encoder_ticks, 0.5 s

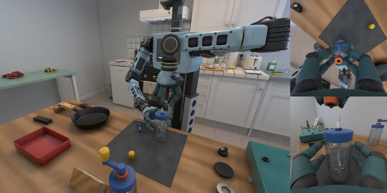R joints 30 7 -76 75 -4 14 124, 403 237 75, 26 97 0, 97 -26 0, 75, tips 19 -45 131, 19 45 131, -19 45 131, -19 -45 131. L joints 111 68 -111 123 -84 85 29, 401 259 185, 0 0 -100, 92 -40 -1, 7, tips 19 13 129, 19 -10 128, -19 -17 130, -19 18 131. Torso joints 769. Base. Camera 787 578 410, -60 -71 -37, -76 64 1
2391,2123,1183,2899,2007,2210,3462,75,19,-45,131,19,45,131,-19,45,131,-19,-45,131,3310,2825,788,3442,1089,3017,2378,7,19,13,129,19,-10,128,-19,-17,130,-19,18,131,769,0,0,2048

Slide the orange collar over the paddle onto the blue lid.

2392,2123,1182,2900,2007,2209,3462,75,19,-46,131,19,46,131,-19,45,131,-19,-45,131,3302,2792,796,3428,1096,3009,2382,6,19,13,129,19,-10,128,-19,-9,128,-19,10,128,769,0,0,2048
